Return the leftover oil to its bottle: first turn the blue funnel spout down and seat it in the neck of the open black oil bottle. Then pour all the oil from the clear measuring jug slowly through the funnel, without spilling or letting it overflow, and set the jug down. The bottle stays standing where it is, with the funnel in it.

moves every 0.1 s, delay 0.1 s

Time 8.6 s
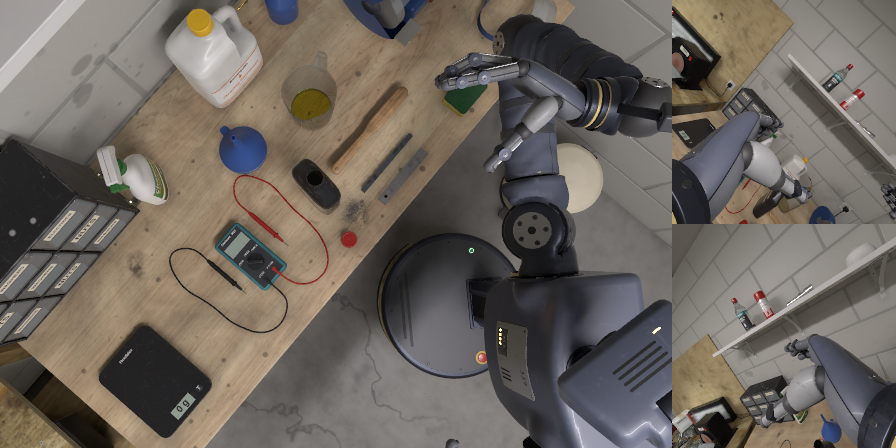C586 R541650292416519450447464577096t515488623i521606624m504606625r487607622l472604602e582713346 L523664188486508599599507514096t515512623i521394624m504394625r487393622l472396602e549715085

hold
R500498500 L500498500
R500493500e500493500 L500493500e500493500
R500486500e499486500 L500486500e500486500
R501480500e499480500 L501480500e500480500
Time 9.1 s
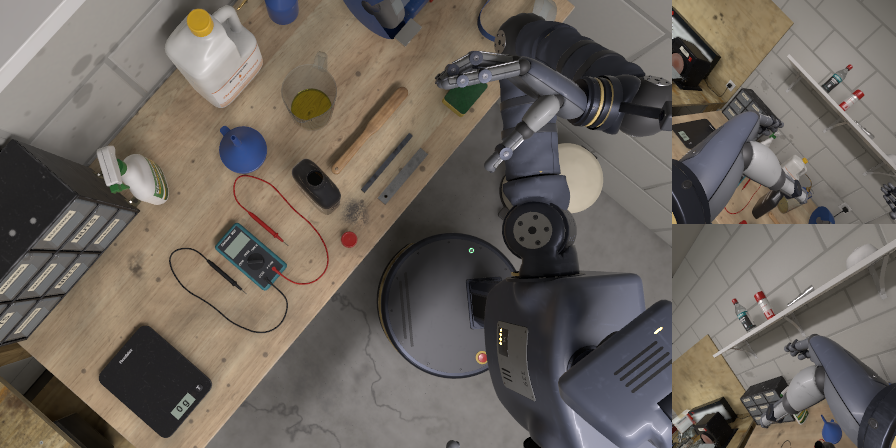C586 R541648292416519450447464576096t515488623i521606624m504606625r487607622l472604602e583712346 L523662188486508599599507514096t515512623i521394624m504394625r487393622l472396602e549714085

R501476500e503476500 L501476500e499477501
R501474500e505475500 L501474500e499475501
R500475500e504476500 L500475500e499476501
R500477500e501478500 L500478500e499478500
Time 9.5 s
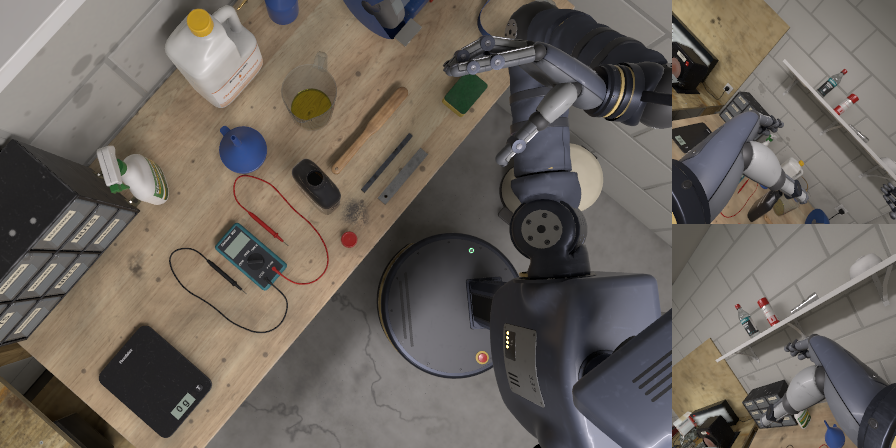C586 R541637292416519450447464577096t515488623i521606624m504606625r487607622l472604602e584702346 L523651188486508599599507514096t515512623i521394624m504394625r487393622l472396602e549705085

R500479500e499479500 L500479500e500479500
R500480500e499479500 L500479500e500479500
R500480499e499480500 L500479500e500480500
R500478499e500479500 L500479500e500479500
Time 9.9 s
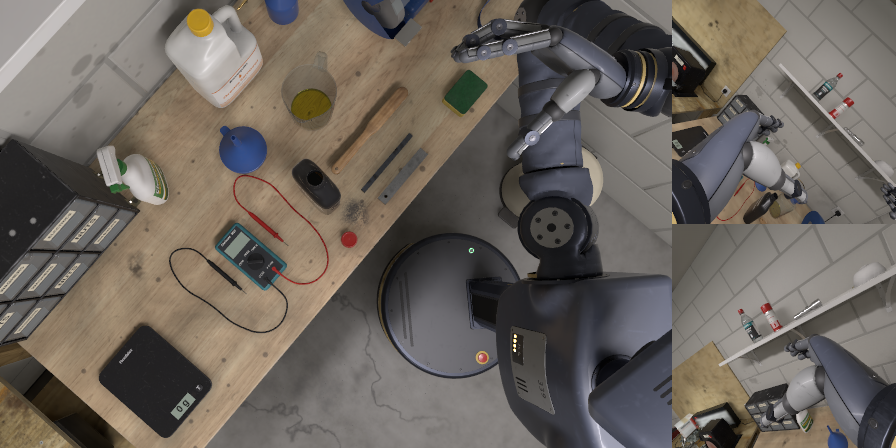C586 R541628292416519450447464577096t515488623i521606624m504606625r487607622l472604602e584693346 L523642188486508599599507514096t515512623i521394624m504394625r487393622l472396602e549695085

R500478500e500478500 L500479500e501479499
R500479500e499480500 L500480499e501480499
R500480500e499480500 L500480499e500480500
R500481500e498481500 L500480500e500480500
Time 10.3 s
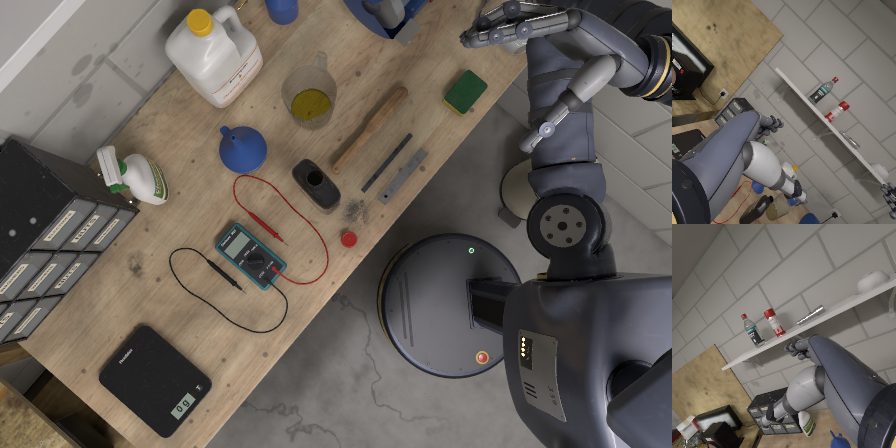C586 R541619292416519450447464577096t515488623i521606624m504606625r487607622l472604602e584684346 L523633188486508599599507514096t515512623i521394624m504394625r487393622l472396602e549686085

R500485500e494484500 L500484500e502482499
R500491500e493490500 L500491500e503489498
L500497500
hold
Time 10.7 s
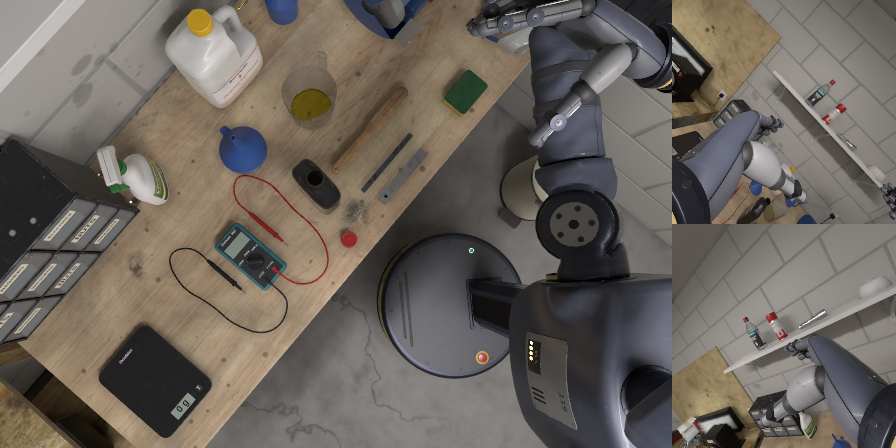C586 R541614292416519450447464577096t515488623i521606624m504606625r487607622l472604602e582677346 L523627188486508599599507514096t515512623i521394624m504394625r487393622l472396602e549679085

hold
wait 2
Rr500499500
Ri501500500m501500500r500482501l500495503
Ri502500500r501452490l503467506
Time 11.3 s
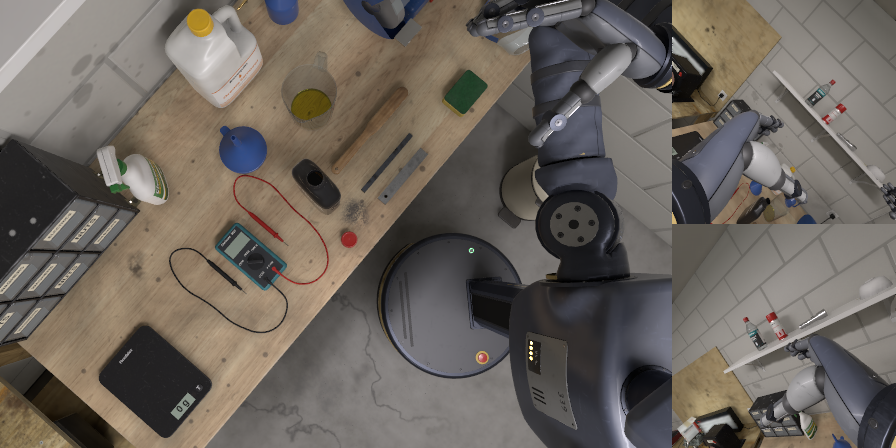C586 R541614292416519450447464577096t515488623i521606624m504606625r487606622l472604602e582677346 L523627188486508599599507514096t515512623i521394624m504394625r487393622l472396602e549679085

Ri502500500m502500500r502438461l507440489
Rr502457450l507444460
Rr501484462l502472455
Rr501498481
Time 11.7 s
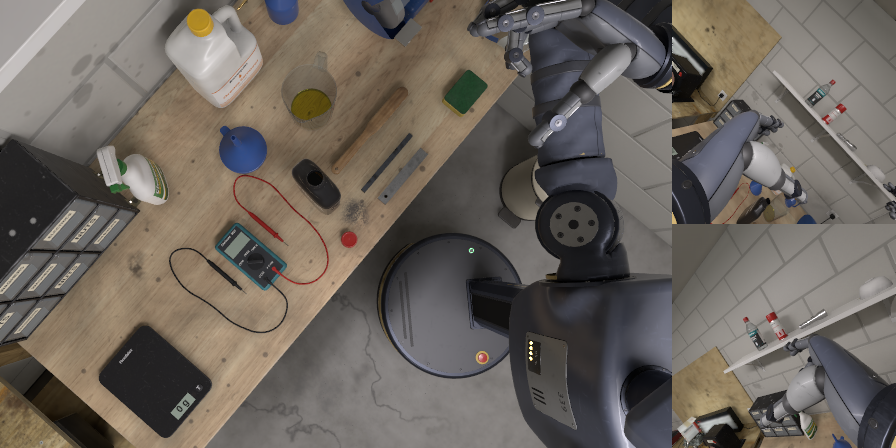C586 R541613292416519450447464577096t515488623i523605624m506606625r489542586l478543591e582677346 L523627188486508599599507514096t515512623i521394624m504394625r487393622l472396602e549679085

Rl500502491
Rt500503501i500494501m500497500r500500495l501500496
R499498500498497500500t500511501i500485501m500488500
R496497500495493501500t500512501i501486501m500488500
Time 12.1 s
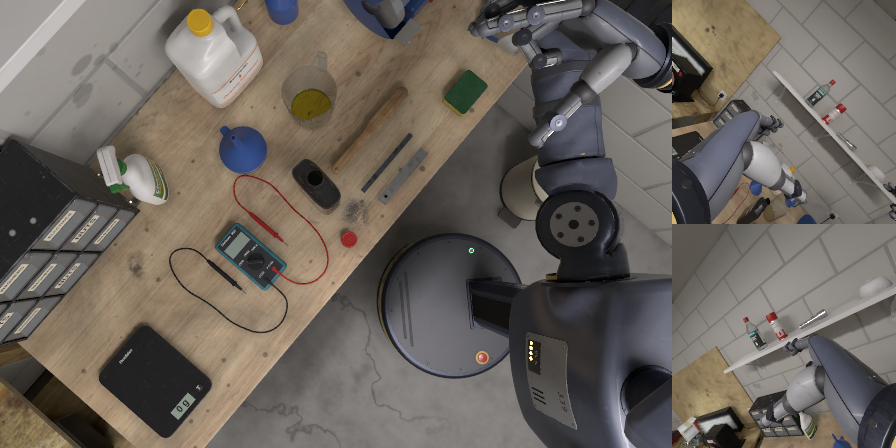C586 R541613292416519450447464577096t515488623i523604625m506606625r490540567l478540562e582677346 L523627188486508599599507514096t515512623i521394624m504394625r487393622l472396602e549679085

R493496501492488502500t500513500i501489500m500488500
R491496501490485502500t500511500i500489500m500488500
R490496501490483502500t500513500i500490500m500488500
R490497501490483502500t500506500i500496500m500490500
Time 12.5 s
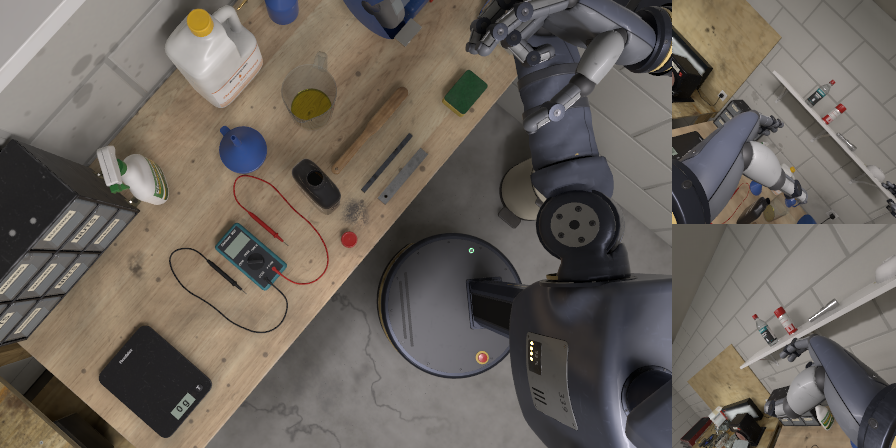C586 R539612292424511436436471571069t515504624i524586626m506590625r490540566l479539560e574682345 L523627188486508599599507514096t515512623i521394624m504394625r487393622l472396602e549679085

R491498501490483502500t500504500i500497500m500495500
R492499501491482502500t500499500i500499500m501500500
R492500501491482502500t500507499i500495499m500497499l500500499
R491501501491482502500t500502500i500499500m500499500
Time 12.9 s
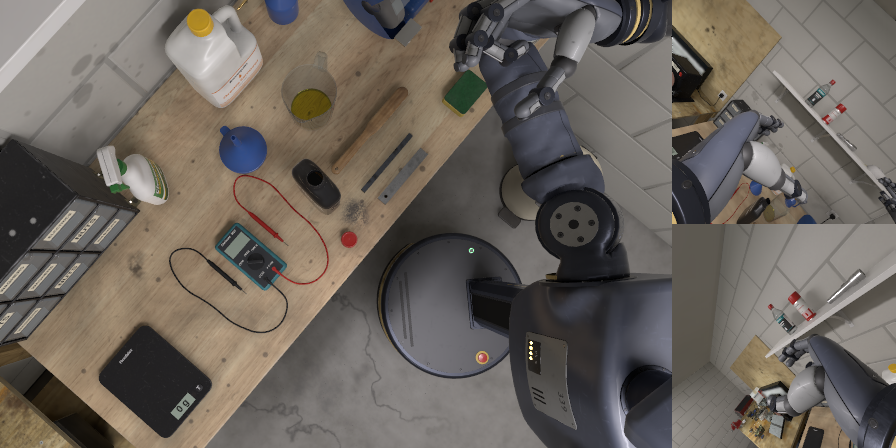C586 R536610292443498418420477556054t515511624i524580626m506581625r490540566l479539560e562692341 L523627188486508599599507514096t515512623i521394624m504394625r487393622l472396602e549679085

R492502502491483502500t500506500i500497500m500496500
R493503502492483503500t500499500i500502500m500500501
R494503502492482503500i500501500m500501500
R494504502492482503500t500498500
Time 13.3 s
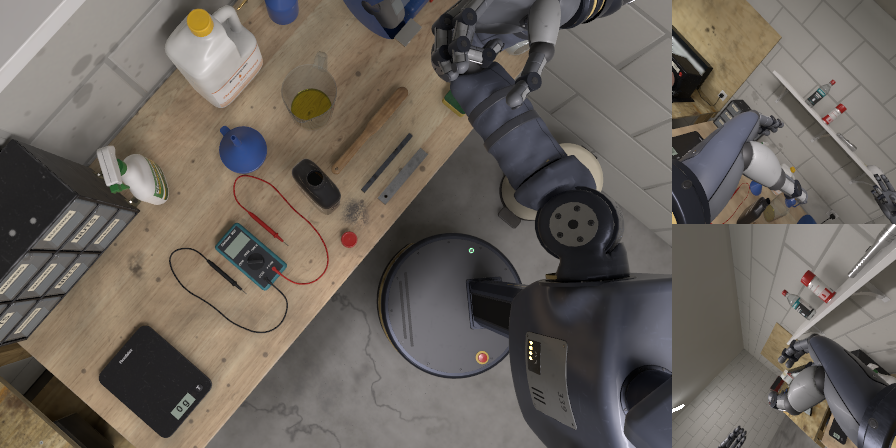C586 R533611292467485407409480536047t515516624i524578625m506578625r490540566l478539559e550701334 L523627188486508599599507514096t515512623i521394624m504394625r487393622l472396602e549679085

R495505502492482504500
R495506502492482504500
R495506503492482504500e476516472
R495506503492483505500
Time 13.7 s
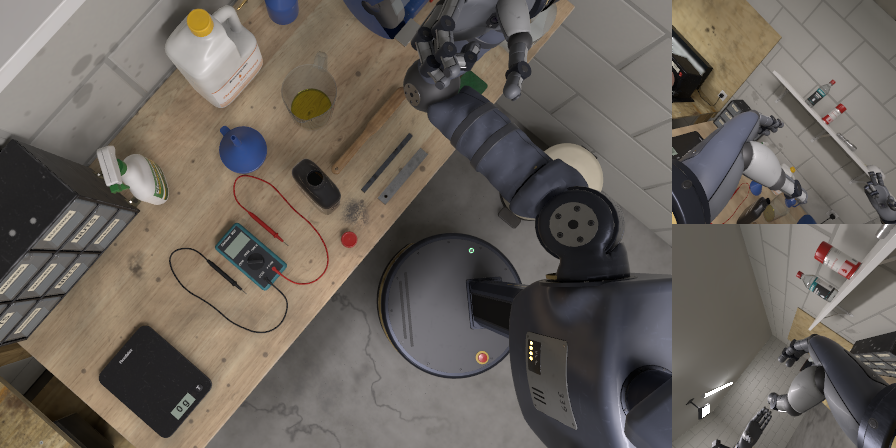C586 R532612293494473404403478513050t515514624i524579625m506580625r490540566l478539559e540709324 L523627188486508599599507514096t515512623i521394624m504394625r487393622l472396602e549679085

R495507503492483505500
R495508503492482505500
R495509503492482504500
R494509504492483504500
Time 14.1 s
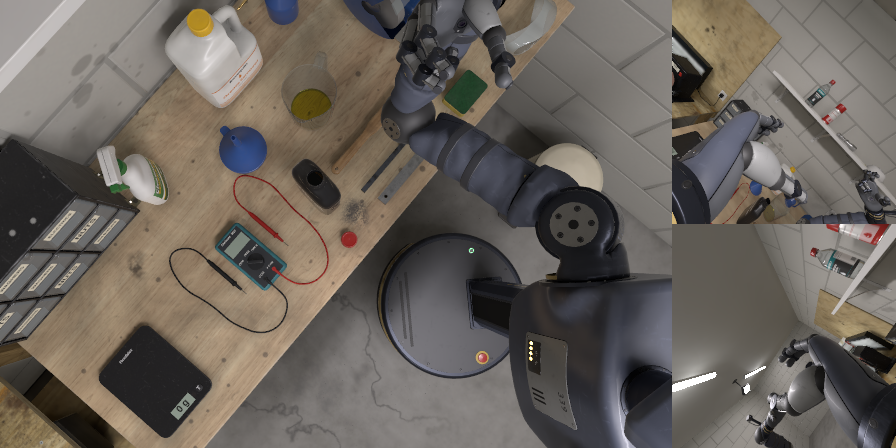C586 R531615294520462410405471490050t515514624i524579625m506580625r490540566l478539559e531715311 L523627188486508599599507514096t515512623i521394624m504394625r487393622l472396602e549679085

R493510504492483504500
R492511503491482504500
R492511503491482504500
R492511503492482504500
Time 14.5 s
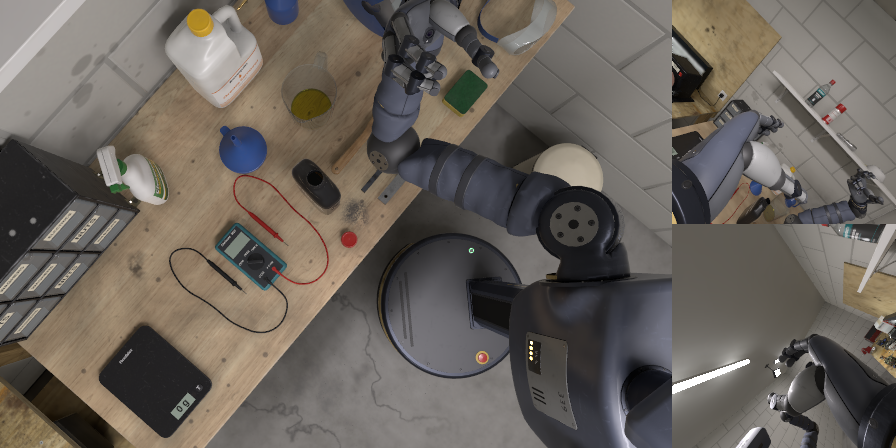C586 R529619297545453424412463470050t515514624i524579625m506580625r490540566l478539559e526720299 L523627188486508599599507514096t515512623i521394624m504394625r487393622l472396602e549679085

R492511503492483504500
R492512504492483504500
R492512505492482504500
R492512505492482504500
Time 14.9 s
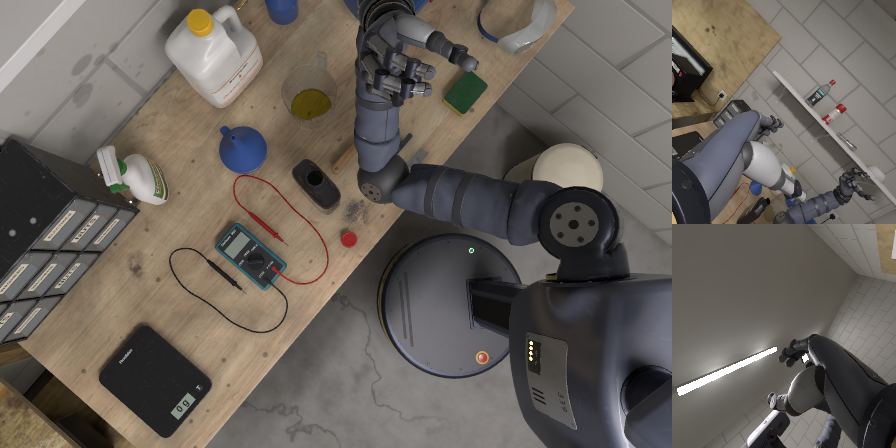C586 R526624299565448444424454454050t515514624i524579625m506580625r490540566l478539559e522723286 L523627188486508599599507514096t515512623i521394624m504394625r487393622l472396602e549679085

R491512505492482504500e501509483
R491512506492483504500e507513493
R491512507491483504500e509514497
R491512508491482504500e507512496
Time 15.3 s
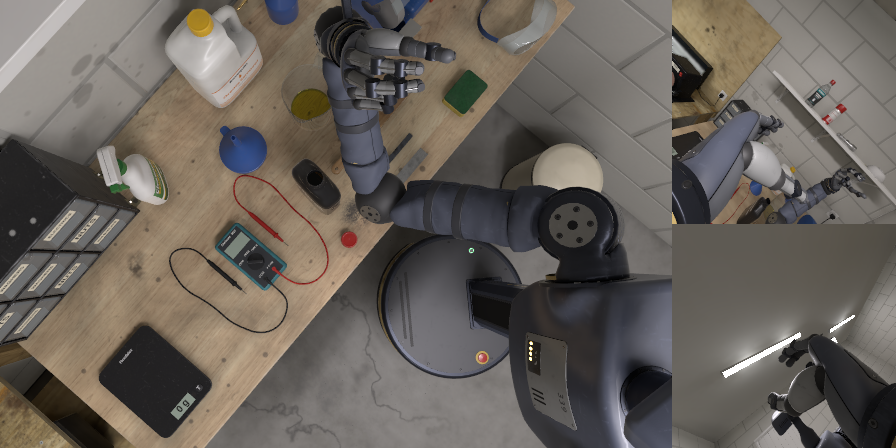C586 R523629302580448470441443443050t515514624i524579625m506580625r490540566l478539559e522726279 L523627188486508599599507514096t515512623i521394624m504394625r487393622l472396602e549679085

R489513509492482504500e506510497
R488513508492482504500e506508499
R487513508492482504500e506507499
R487514509492482504500e505506499
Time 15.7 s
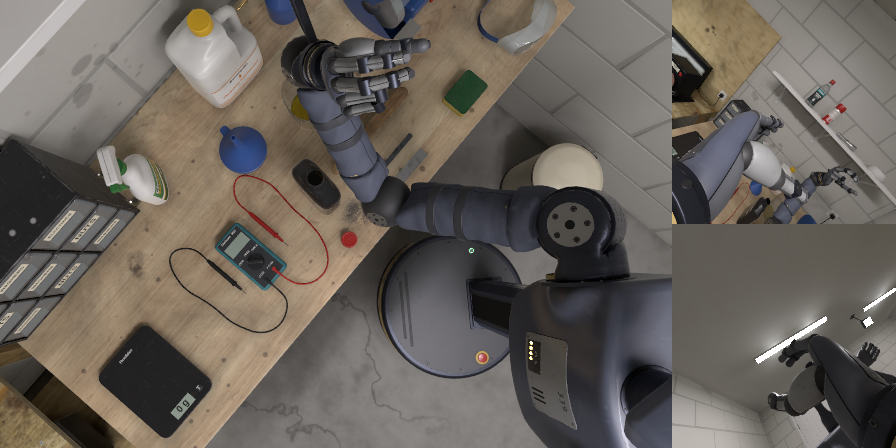C586 R519635307587451499461433437050t515514624i524579625m506580625r490540566l478539559e525731277 L523627188486508599599507514096t515512623i521394624m504394625r487393622l472396602e549679085

R486514509492483504500e504505500
R485515509492483504500e503504501
R484516509492482504500e503503502
R483516508492482504500e502502502
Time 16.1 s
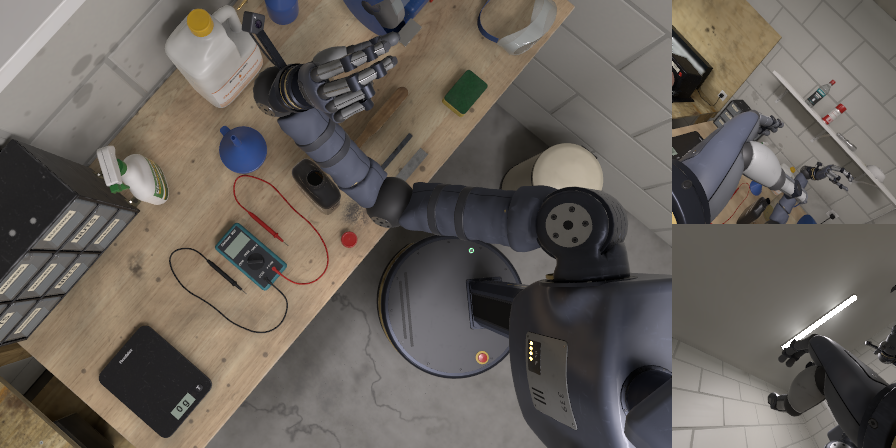C586 R513641312586457527481423438050t515514624i524579625m506580625r490540566l478539559e526733278 L523627188486508599599507514096t515512623i521394624m504394625r487393622l472396602e549679085

R481516507492482504500e500500500
R480517507493482504500e498499497
R479519507493482505500e498498499
R478520506493482506500e498497501
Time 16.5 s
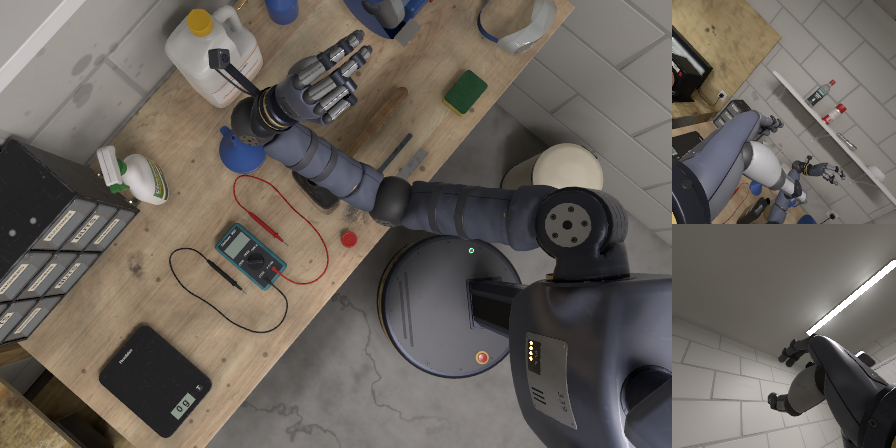C586 R505649316578467553502416445050t515514624i524579625m506580625r490540566l478539559e527733278 L523627188486508599599507514096t515512623i521394624m504394625r487393622l472396602e549679085

R477520505493482506500e497497498
R477521505493482506500e497497497
R476523503493482506500e496497493
R475524502493483507500e495496487
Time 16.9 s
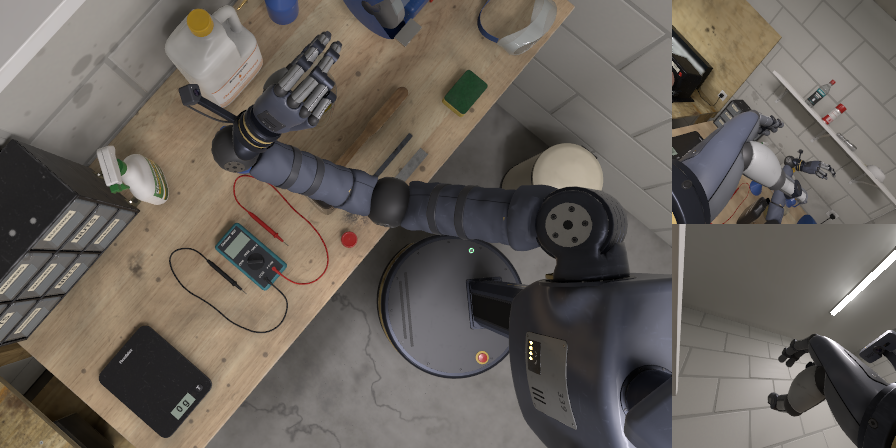C586 R494658320563479575522412457050t515514624i524579625m506580625r490540566l478539559e526732277 L523627188486508599599507514096t515512623i521394624m504394625r487393622l472396602e549679085

R475525501493483508500e494495483
R474525501493483508500e494495483
R474528500493483508500e495496483
R474530499493483509500e496497483
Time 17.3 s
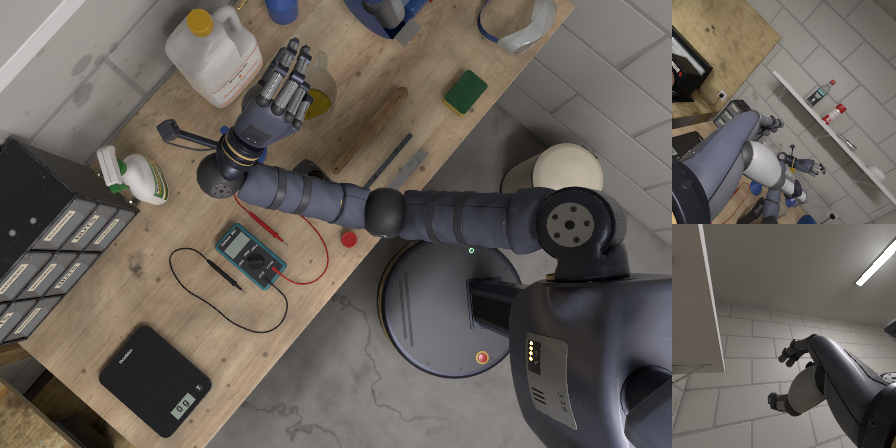C586 R483669321543493590540412474050t515514624i524579625m506580625r490540566l478539559e523730271 L523627188486508599599507514096t515512623i521394624m504394625r487393622l472396602e549679085

R475531498492484510500e497496484
R475533497492485510500
R476536496492485511500
R477537495492486512500
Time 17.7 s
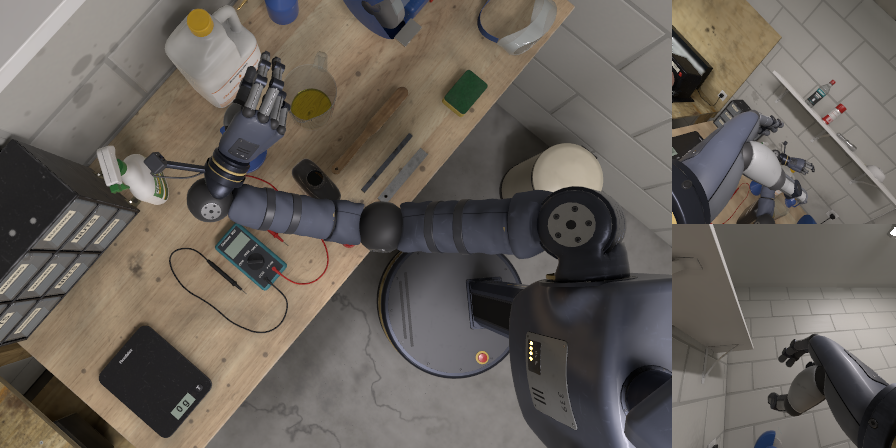C586 R471683321521508597556418494050t515514624i524579625m506580625r490540566l478539559e522729265 L523627188486508599599507514096t515512623i521394624m504394625r487393622l472396602e549679085

R478539494491487513500
R479541493490488513500
R481544492490489513500
R484546491490490514500e501502494
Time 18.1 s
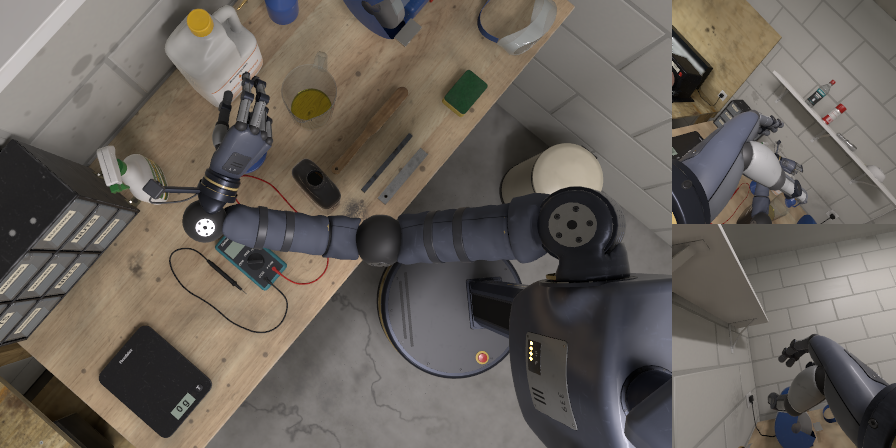C586 R462699319501520598568428514050t515514624i524579625m506580625r490540566l478539559e521727259 L523627188486508599599507514096t515512623i521394624m504394625r487393622l472396602e549679085

R486548490489492515500e502502498
R488549490488493515500e502503500
R490550489488494515500e502503500
R494553488488496515500e503504499
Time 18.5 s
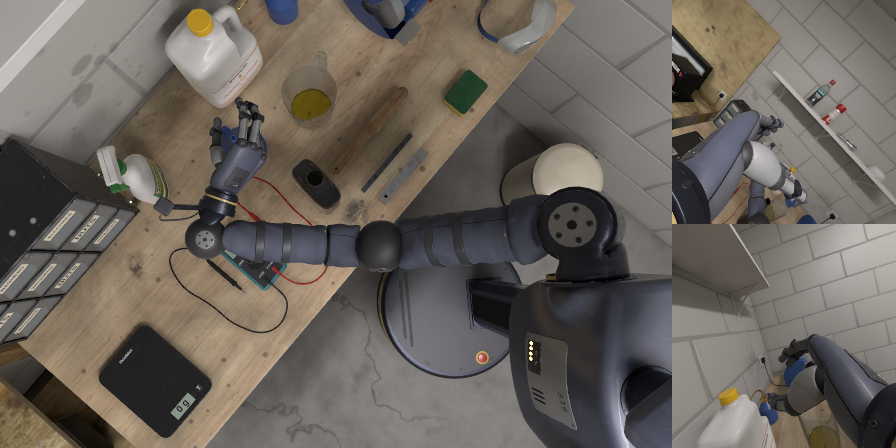C586 R454719315483532593578447533050t515514624i524579625m506580625r490540566l478539559e521728257 L523627188486508599599507514096t515512623i521394624m504394625r487393622l472396602e549679085

R497553487487499516500e502503499
R500553486487501516500e502504499
R503553485487502515500e503504498
R505552485487503514500e504505499
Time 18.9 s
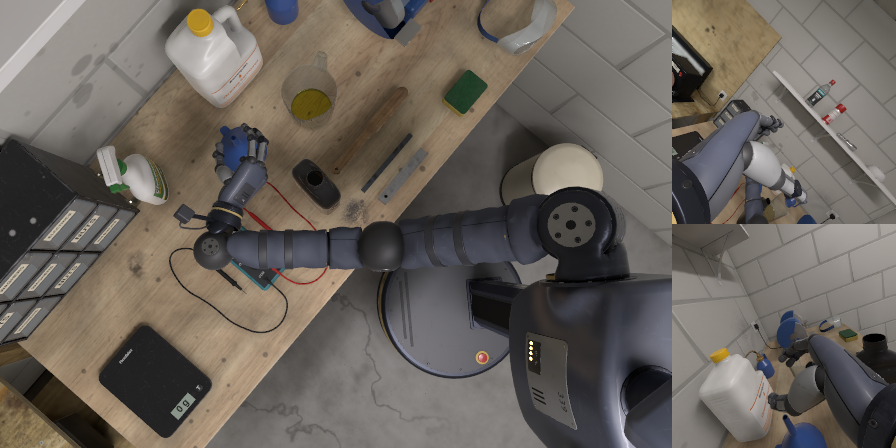C586 R451745308469543585587477543050t515514624i524579625m506580625r490540566l478539559e522729257 L523627188486508599599507514096t515512623i521394624m504394625r487393622l472396602e549679085

R505542488489503511500e503504499
R503528492493502508500e502504500
R501514495496501504500
hold
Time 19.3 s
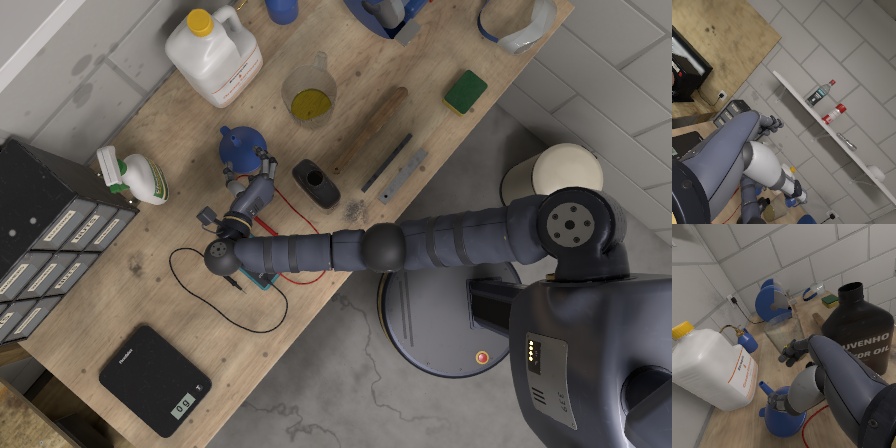C586 R453763303465549579591498542050t515514624i524579625m506580625r490540566l478539559e524731256 L523627188486508599599507514096t515512623i521394624m504394625r487393622l472396602e549679085

hold
hold
hold
R499505504500498500500
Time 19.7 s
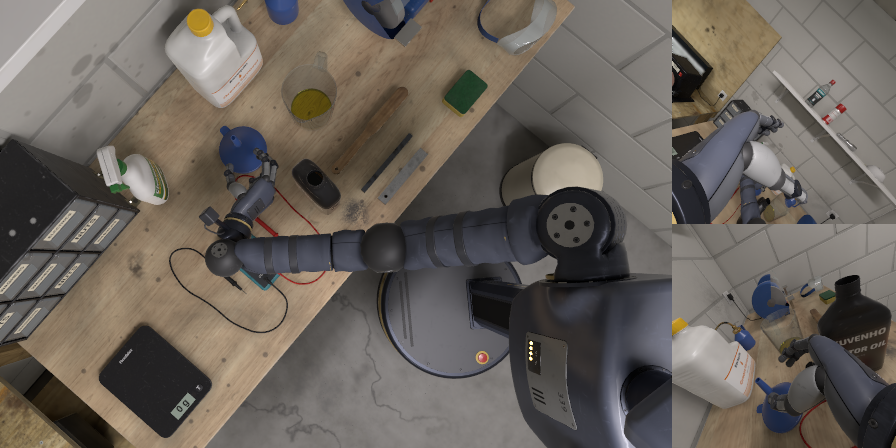C586 R453764303465550579591500541050t515514624i524579625m506580625r490540566l478539559e524731256 L523627188486508599599507514096t515512623i521394624m504394625r487393622l472396602e549679085

R498510508500497500500
R496515514500495500500
R494517517500494500500t500503500i500497500m500497500
R494518518500493500500t500505500i500498500m500498500
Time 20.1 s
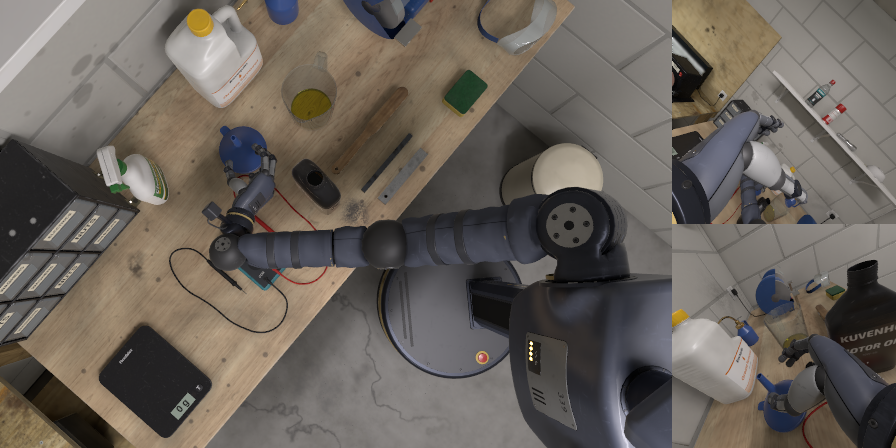C586 R452769307460550577589499546050t515514624i524579625m506580625r490540566l478539559e524732258 L523627188486508599599507514096t515512623i521394624m504394625r487393622l472396602e549679085

R493517517500493501500t500503500i500497500m500497500
R493514516500494500500i500499500m500499500
R493511513500496500500t500505500i500496500m500497500r500500499l501500499
R494507509500497500500t500504500i500495500m500495500r500500501l501500500
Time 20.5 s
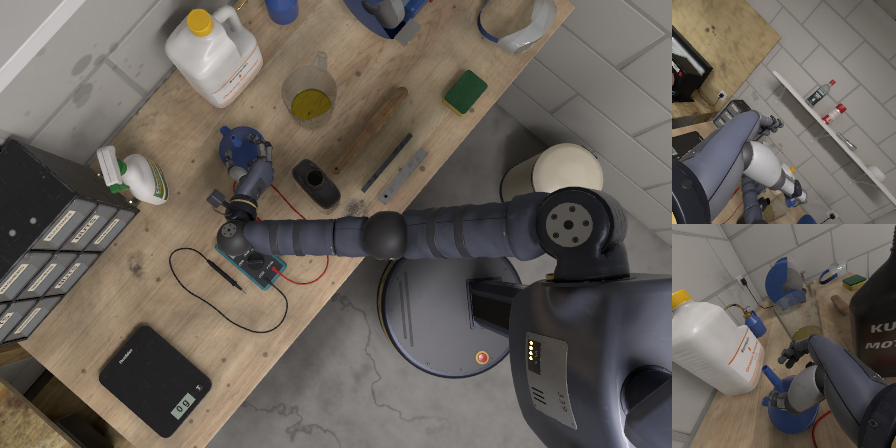C586 R448776314454550573584500554044t515518624i524576625m506577625r490540566l478539559e525733262 L523627188486508599599507514096t515512623i521394624m504394625r487393622l472396602e549679085

R496505506500498500500t500504500i500495500m500495500r500500501
R498502503t499500500i500499500m500499500
R500500501t500505499i500497499m500498499r500500499l500500499
Rt500502500i500499500m500498500r500501500l500500501
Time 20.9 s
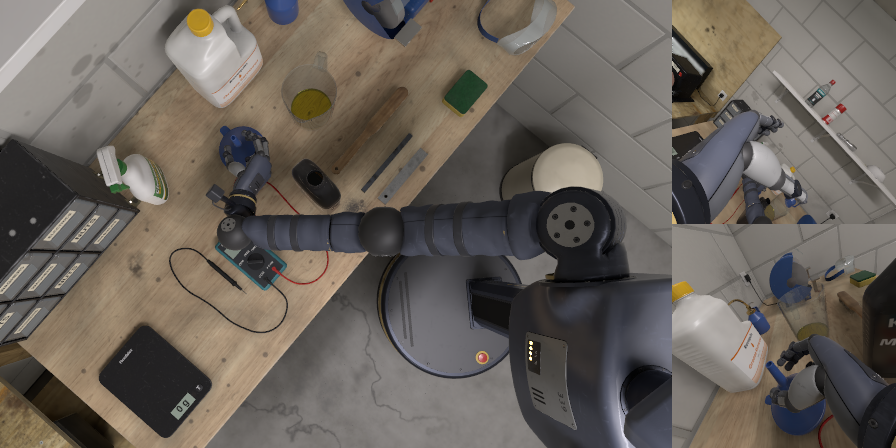C586 R447777316452550572583500556035t515522624i524571625m506572625r490540566l479539559e523731263 L523627188486508599599507514096t515512623i521394624m504394625r487393622l472396602e549679085

Rt500504500i500496500m500496500l500500501
Rm500496501r500500501
Rt500504500i500495500m500496500
Ri500495500m500495500
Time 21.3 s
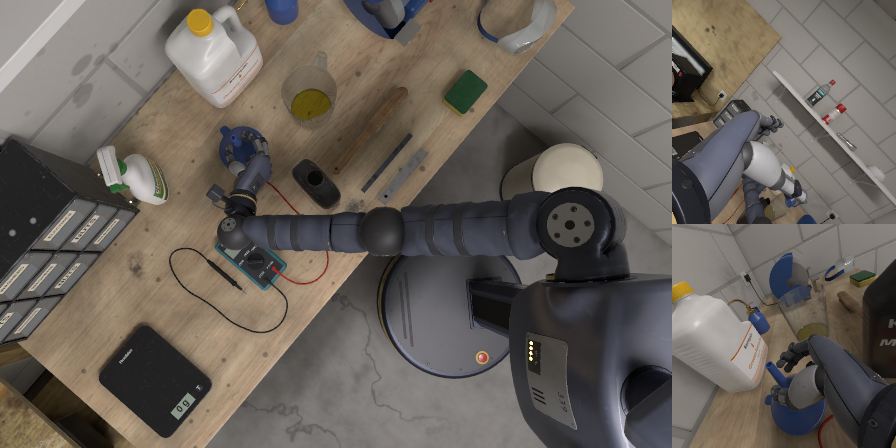C586 R447777316452550572583500556027t515526624i524567625m506568625r490540566l479539560e523731263 L523627188486508599599507514096t515512623i521394624m504394625r487393622l472396602e549679085

Rt500504500i500495500m500495500l500500499
Rt500503500i500495500m500495500
Rt500504500i500495500m500495500
Rt500503500i500495500m500495500
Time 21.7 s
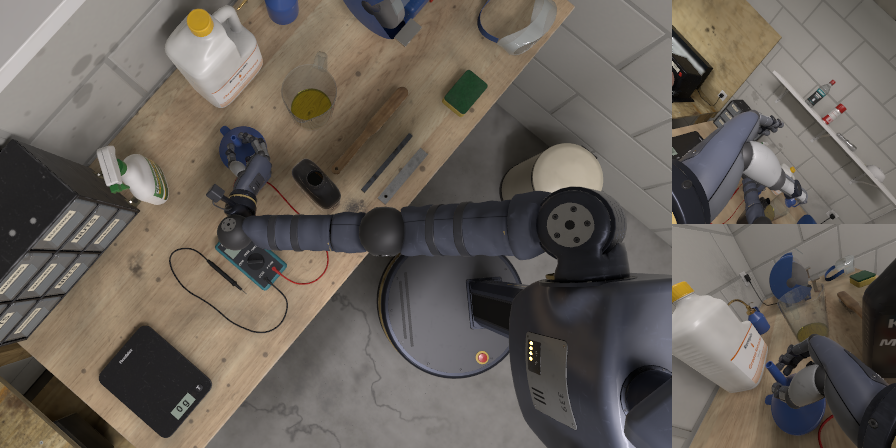C586 R447777316452550572583500556017t515530624i524561625m506562625r490540567l478539559e523731263 L523627188486508599599507514096t515512623i521394624m504394625r487393622l472396602e549679085

Rt500499500i500495500m500495500
Rt500503499i499499499m500499499r500500499
Rt500509498i499498499m500498499r500500497l501500498
Rm500499499
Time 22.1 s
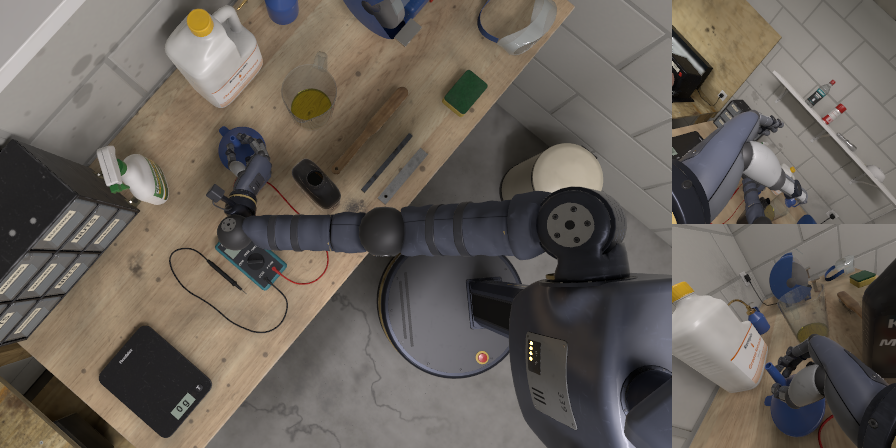C586 R447777316452550572583500556015t515529624i524558625m506559625r490540566l478539559e523731263 L523627188486508599599507514096t515512623i521394624m504394625r487393622l472396602e549679085

Ri500497499m500497499r500500497l501500497
Rm500496498r500500497
Ri499496498r500500497l500500498
Ri499496499r500500497l500500498
hold
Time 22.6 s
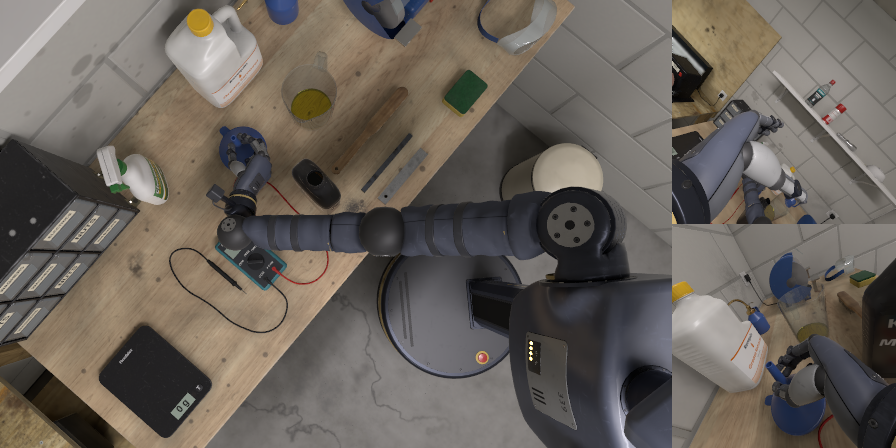C586 R447777316452550572583500556013t515531624i524559625m507560625r490540562l479539556e523731263 L523627188486508599599507514096t515512623i521394624m504394625r487393622l472396602e549679085

R500494500t501507498r500501498l501501498
R501483499500499500500
R502468498
R505454496502497499500r500501498l500501499e517520502
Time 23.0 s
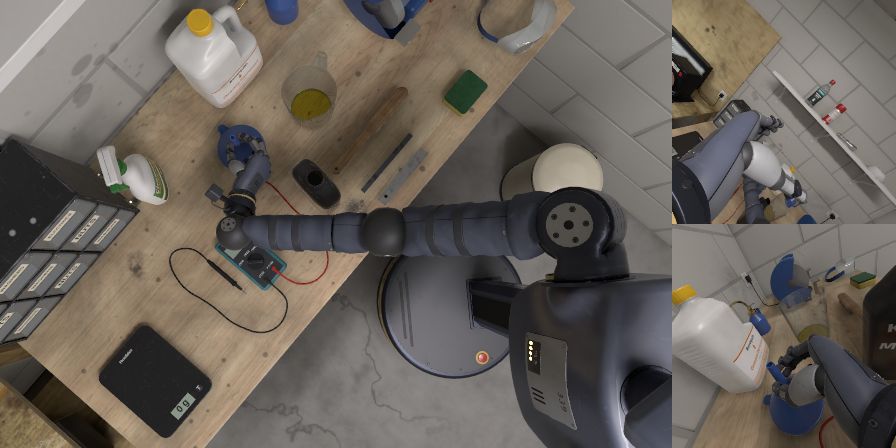C586 R447776316452550572583500556013t515531624i524559626m507560625r490540559l479540554e525733263 L523627188486508599599507514096t515512623i521394624m504394625r487393622l472396602e549679085

R506446496505494497500
R508445495509491495500
R509446495511488494500
R510449495512487493500e520517514
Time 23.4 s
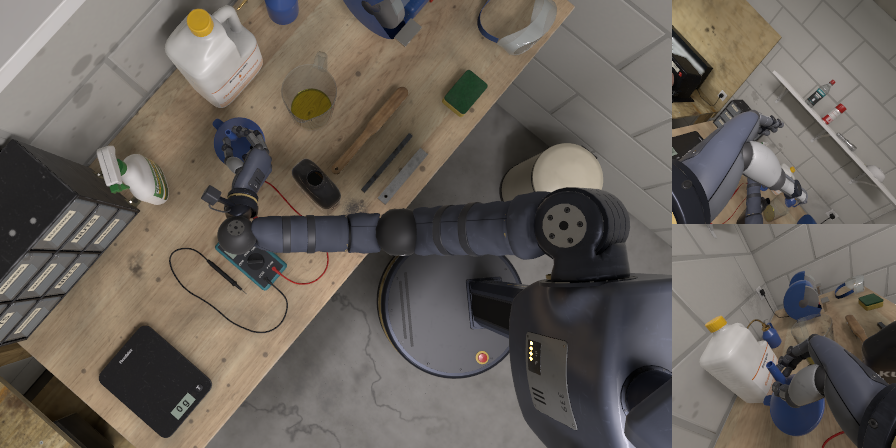C586 R449753314448548571578493563013t515531624i524559626m507560625r490541558l479541552e533741264 L523627188486508599599507514096t515512623i521394624m504394625r487393622l472396602e549679085

R511452495513487493500e518514518
R512456495514487493500
R513461494514487493500
R514465494514487494500
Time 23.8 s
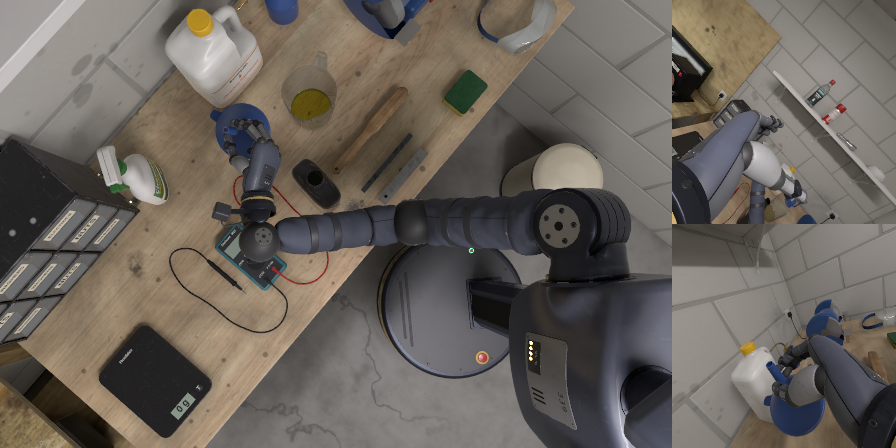C586 R453732311439542567562473573013t515531624i524559626m507560625r490541558l479541552e541748270 L523627188486508599599507514096t515512623i521394624m504394625r487393622l472396602e549679085

R515468494514488494500
R515472494515488494500
R515475495515488495500e521505528
R515479495515488495500e522503530
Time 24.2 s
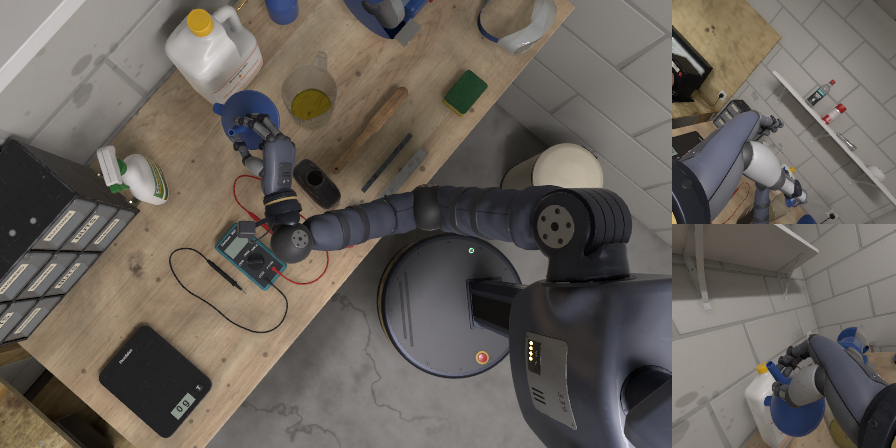C586 R459720309432536564547455576013t515531624i524559626m507559625r490541558l479541552e549752279 L523627188486508599599507514096t515512623i521394624m504394625r487393622l472396602e549679085

R515481495515488495500e523502530
R515484494515489496500e524501530
R515487494515489496500
R515489494516489496500
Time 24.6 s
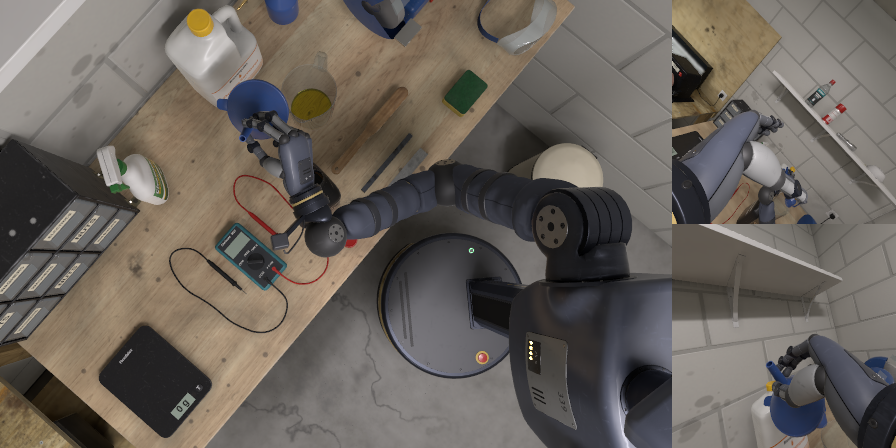C586 R465710306423527557528434569013t516531624i524559626m507559625r490541558l479541552e559753291 L523627188486508599599507514096t515512623i521394624m504394625r487393622l472396602e549679085

R516491495516489496500
R516493495516489497500
R515495495516490498500
R514496495516490498500
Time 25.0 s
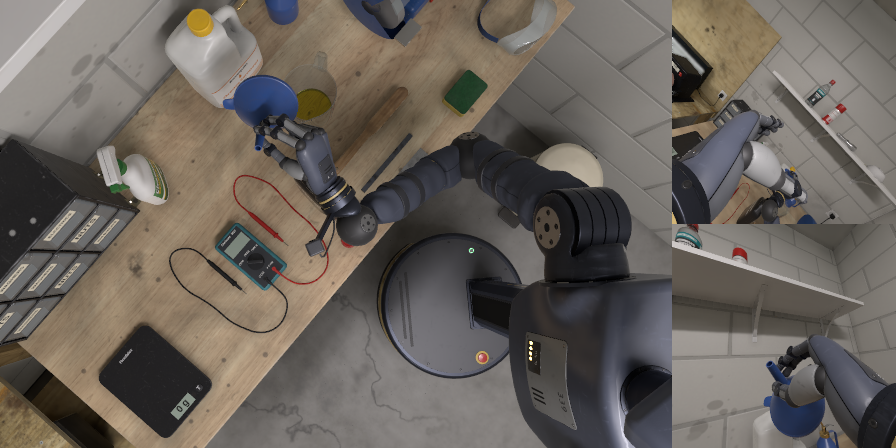C586 R472705303415520549513418555013t516531624i524559626m507559625r490541558l479541552e571750305 L523627188486508599599507514096t515512623i521394624m504394625r487393622l472396602e549679085

R513498495517490498500
R513499495517491498500
R513501496517491499500
R513502496517491499500
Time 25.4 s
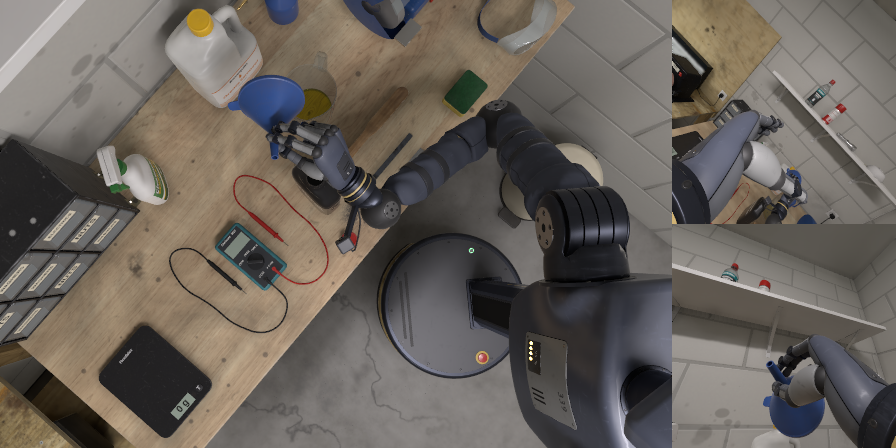C586 R477704300409512541503406535013t516531624i524559626m507559625r490541558l479541552e583742319 L523627188486508599599507514096t515512623i521394624m504394625r487393622l472396602e549679085

R512503496517492500500e519467529
R512504495517492500500
R511505496518492501500
R510505496518492501500
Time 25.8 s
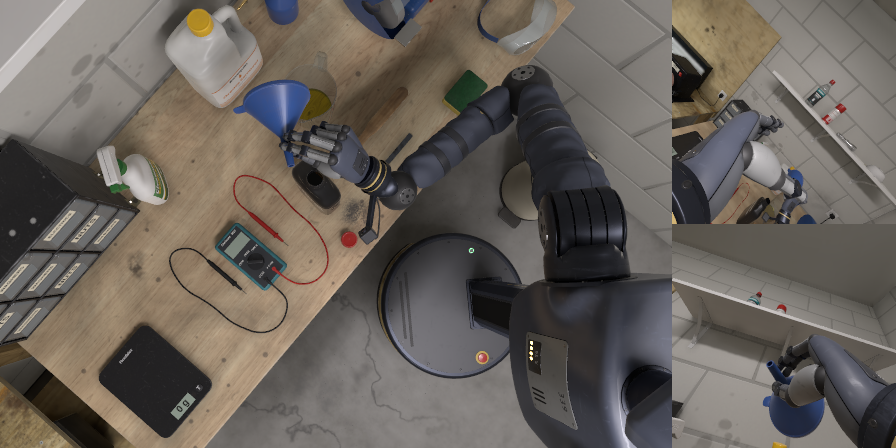C586 R482705298405504531499400510013t516531624i524559626m507559625r490541558l479541552e591728331 L523627188486508599599507514096t515512623i521394624m504394625r487393622l472396602e549679085

R509506496518493501500
R508507497518493502500
R508508497518493503500
R507508497518494504500m500499500r499501500
